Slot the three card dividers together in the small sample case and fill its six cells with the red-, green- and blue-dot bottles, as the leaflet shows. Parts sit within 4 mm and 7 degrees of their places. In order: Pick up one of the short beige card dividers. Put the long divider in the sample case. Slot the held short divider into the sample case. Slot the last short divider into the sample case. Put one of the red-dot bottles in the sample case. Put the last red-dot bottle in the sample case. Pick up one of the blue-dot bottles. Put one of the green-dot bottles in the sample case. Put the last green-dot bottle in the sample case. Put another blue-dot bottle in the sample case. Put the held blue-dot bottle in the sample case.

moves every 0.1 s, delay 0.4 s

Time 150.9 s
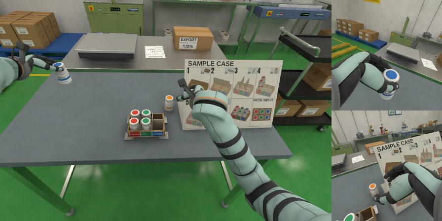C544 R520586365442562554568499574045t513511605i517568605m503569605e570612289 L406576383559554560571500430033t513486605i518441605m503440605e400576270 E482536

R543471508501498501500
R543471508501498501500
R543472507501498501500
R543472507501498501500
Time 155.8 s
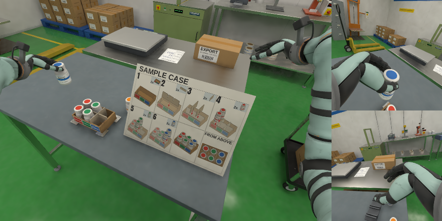C544 R574553375434558549560500580045t513511605i517568605m503569605e600590294 L407576383559555560571500430033t512486605i517440605m504440605e400576270 E482536

R505521511500501500500t500494500i500506500m500505500
R509532518501502500500i500505500
R511539523501503501500
R510543524
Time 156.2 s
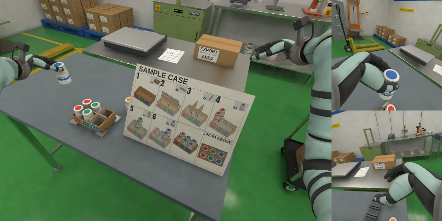C544 R574553375434558549560500580045t513511605i517568605m503569605e599590294 L406575383559555560571500430033t512486605i517440605m504440605e400576270 E482536

R509545524501503500500
R509545525501503500500
R508545525501503500500
R507545525501503500500
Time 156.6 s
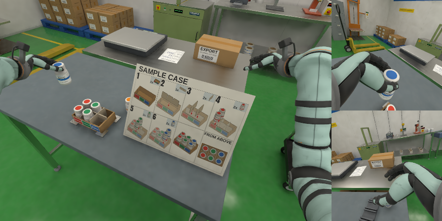C544 R578569384435557551562500579055t513505605i517573605m503573605e595597292 L406575383559555560571500430033t512486605i517440605m504440605e400576270 E482536

R505545524501503500500
R502542522501503500500
R499539519
R497529514500502500500
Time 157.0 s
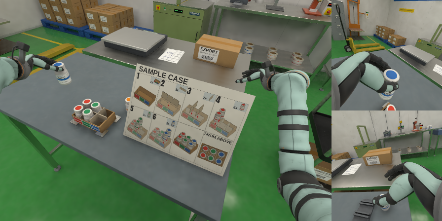C544 R582590396436556553564500577056t513505605i517573605m503574605e589603290 L406575383559555560571500430033t512486605i517440605m504440605e400576270 E482536

R496519508500502500500
R497509503
hold
hold
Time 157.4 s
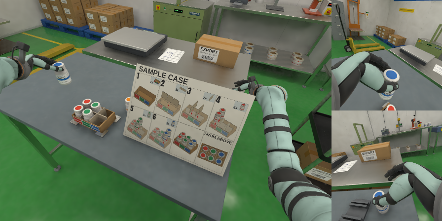C544 R583608406438556555566500575056t513505605i517573605m503574605e585604292 L406575383559555560571500430033t512486605i517440605m504440605e400576269 E482536

hold
hold
hold
R496506502
R493514505501501500500
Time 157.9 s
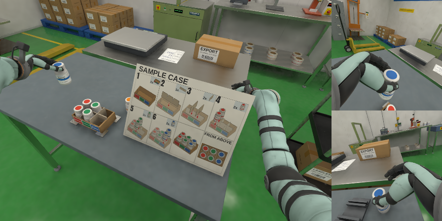C544 R582612408438556556567500574056t513505605i517573605m503574605e583604294 L406575383559555560571500430033t512486605i517440605m504440605e400576270 E482536

R492515506
R492514506t500502500i500497500m500497500
R493513505t500505500i500494500m500495500
R495510503
R497505501t500504500i500495500m500495500
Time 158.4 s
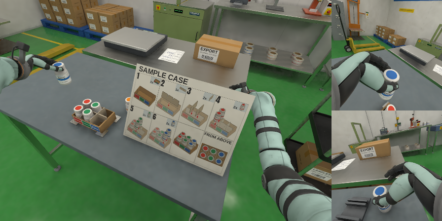C544 R580617410439555557568500574056t513505605i517573605m503574605e581604294 L406575383559555560571500430033t512486605i517440605m504440605e400576270 E482536

Rt500504500i500495500m500495500
Rt500504500i500495500m500495500
Rt500504500i500495500m500495500
Rt500504500i500495500m500495500
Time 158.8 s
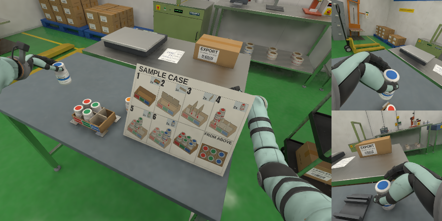C544 R578622412439555557568500574048t513508605i517568605m503570605e579603296 L406575383559555560571500430033t512486605i517440605m504440605e400576269 E482536

Rt500504500i500496500m500495500
Rt500500499i501500500m501500500
Rt500509498i500496499m500498499
Rt501517497i500491498m500495498
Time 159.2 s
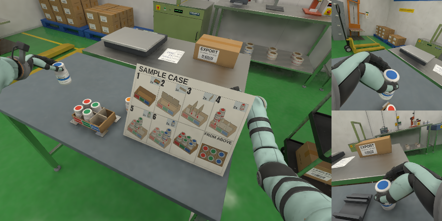C544 R577623412439555557568500574037t513513605i517562605m503563605e578603296 L406575383559555560571500430033t512486605i517440605m504440605e400576269 E482536

Rt502523495i499487497m500492498 Li501513497m499510497
Rt502521496
Rt501522495i499486497m501491498
R500496498
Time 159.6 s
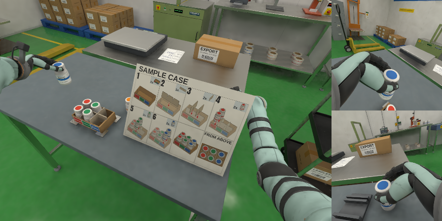C544 R577623412439555557568500574035t513514604i518561605m503562605e578603296 L406575383559555560571500430033t512486605i517440605m504440605e400576269 E482536

R501488498500499500500
R504478496500496500500
R514473488500491500500
R524470479500487500500
